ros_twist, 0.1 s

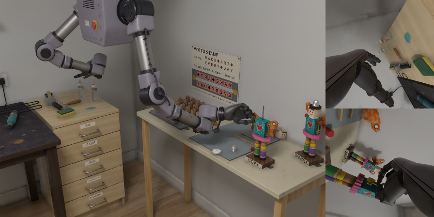R 394 -561 979, 0 -100 -2, 99 0 17, 0, tips 15 37 108, 21 52 110, 5 45 63, -12 43 56, -28 40 51. L 23 484 1012, -69 59 -42, -71 -66 24, 96, tips 15 12 123, 26 -105 124, 5 -106 125, -16 -106 122, -40 -102 103. Base. Camera -762 -1586 1643, 51 78 -37, 83 -56 -3

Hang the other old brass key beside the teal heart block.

right_twist: {linear: {x: -0.004, y: -0.037, z: 0.003}, angular: {x: 0.00, y: 0.00, z: 0.00}}
right_gripper: {position: 0.000}
right_thumb: {thumb_x: 0.000, thumb_y: 0.000, thumb_z: 0.000}
right_index: {index_x: 0.000, index_y: 0.000, index_z: 0.000}
right_middle: {middle_x: 0.000, middle_y: 0.000, middle_z: 0.000}
right_ring: {ring_x: 0.000, ring_y: 0.000, ring_z: 0.000}
right_little: {little_x: 0.000, little_y: 0.000, little_z: 0.000}
left_twist: {linear: {x: 0.000, y: 0.000, z: 0.000}, angular: {x: 0.00, y: 0.00, z: 0.00}}
left_gripper: {position: 0.096}
left_thumb: {thumb_x: 0.000, thumb_y: 0.000, thumb_z: 0.000}
left_index: {index_x: 0.000, index_y: 0.000, index_z: 0.000}
left_middle: {middle_x: 0.000, middle_y: 0.000, middle_z: 0.000}
left_ring: {ring_x: 0.000, ring_y: 0.000, ring_z: 0.000}
left_little: {little_x: 0.000, little_y: 0.000, little_z: 0.000}
cmd_vel: {linear: {x: 0.000, y: 0.000}, angular: {z: 0.00}}
